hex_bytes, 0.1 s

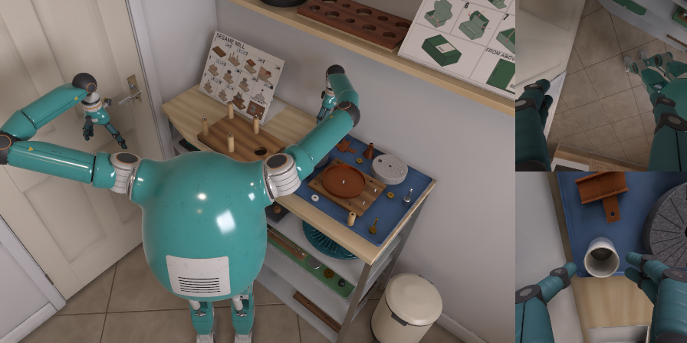R 302 1112 1353, 0 100 -1, -67 0 -74, 64, tips 0 -41 145, 12 39 146, -12 39 146. L -539 959 1061, 1 100 0, 93 -1 -37, 126, tips 0 75 145, 12 -74 147, -12 -74 147. Base. Camera 1198, 0 73 69, 100 0 0

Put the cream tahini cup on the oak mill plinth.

7F27FD87B8008008007DA800800800800800800800800800800800800800800800000800800800800800800800800800800800800
